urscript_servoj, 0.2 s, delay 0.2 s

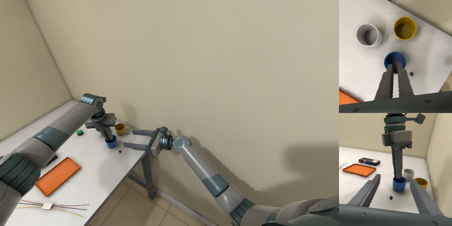R joints 12 14 -15 96 71 -43 130, 674 -50 134, 61 76 -21, 77 -64 -6, 75. L joints 64 7 -67 54 55 -81 -154, 772 53 82, 14 -4 -99, -27 -96 1, 11. Torso joints 825. Camera 134 -32 757, 69 -28 -67, -37 -93 0
servoj([0.2143, 0.2422, -0.2674, 1.6799, 1.2388, -0.7479, 2.2730]) # right
rq_move(106) # right
servoj([1.1151, 0.1280, -1.1635, 0.9344, 0.9513, -1.4206, -2.6960]) # left
rq_move(233) # left
set_torso([0.825])

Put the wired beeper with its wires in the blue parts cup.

servoj([0.2142, 0.2425, -0.2672, 1.6798, 1.2401, -0.7478, 2.2720]) # right
servoj([1.0984, 0.0699, -1.1702, 0.7810, 0.9359, -1.3277, -2.7651]) # left
rq_move(241) # left
